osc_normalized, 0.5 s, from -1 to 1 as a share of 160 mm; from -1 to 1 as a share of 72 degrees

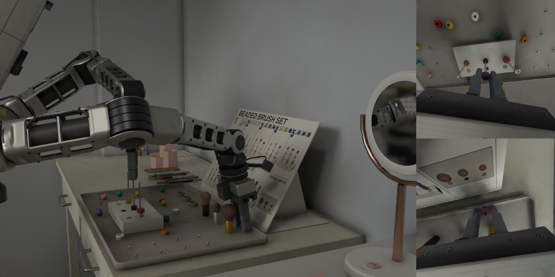R 622 -154 771, 18 2 -98, 10 -99 0, 26. L 380 -4 880, 0 0 -100, -24 -97 0, 17. Base. Camera 227 -1116 1147, 30 94 -16, 95 -30 0

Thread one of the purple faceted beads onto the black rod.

[0.002, 0.002, 0.000, 0.000, 0.000, 0.000, 0.53, 0.002, -0.001, -0.401, 0.000, 0.000, 0.000, 0.80, 0.000, 0.000, 0.000]
